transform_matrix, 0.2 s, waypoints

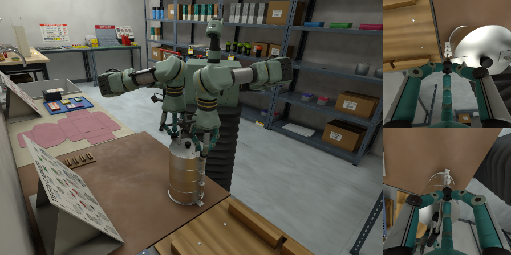R 427 -136 1101, -1 0 -100, -61 79 1, 19, tips 0 -17 147, 15 9 147, -16 9 147. L 543 -15 1101, 0 0 -100, -38 -93 0, 19, tips 0 17 146, 15 -9 147, -15 -9 146. Base. Camera 1208 -12 1499, -90 -7 -43, -9 100 4
right matrix: -0.791 -0.612 -0.005 0.427 -0.612 0.791 0.004 -0.136 0.002 0.006 -1.000 1.101; gripper: 0.019; thumb: 0.000 -0.017 0.147; index: 0.015 0.009 0.147; middle: -0.016 0.009 0.147
left matrix: 0.926 -0.378 -0.003 0.543 -0.378 -0.926 0.002 -0.015 -0.004 -0.001 -1.000 1.101; gripper: 0.019; thumb: 0.000 0.017 0.146; index: 0.015 -0.009 0.147; middle: -0.015 -0.009 0.146
base: 0.000 0.000 0.000

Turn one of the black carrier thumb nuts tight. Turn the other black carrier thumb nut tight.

right matrix: -0.523 -0.853 0.002 0.427 -0.853 0.523 0.006 -0.136 -0.006 0.002 -1.000 1.105; gripper: 0.034; thumb: 0.000 -0.025 0.147; index: 0.022 0.012 0.147; middle: -0.022 0.013 0.147
left matrix: 1.000 -0.026 -0.006 0.543 -0.026 -1.000 0.002 -0.015 -0.006 -0.002 -1.000 1.107; gripper: 0.034; thumb: 0.000 0.025 0.146; index: 0.021 -0.013 0.147; middle: -0.022 -0.013 0.146
base: 0.000 0.000 0.001
